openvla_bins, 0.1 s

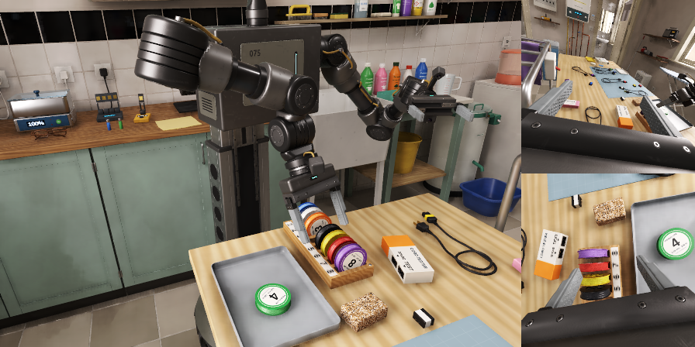R 130 111 713, 33 94 4, -87 31 -39, 88. L 465 -144 879, -5 47 -88, -100 -1 5, 110. Base. Camera 509, -3 -91 -40

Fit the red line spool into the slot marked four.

137 123 133 139 132 136 205 128 128 128 128 128 128 255 128 128 128
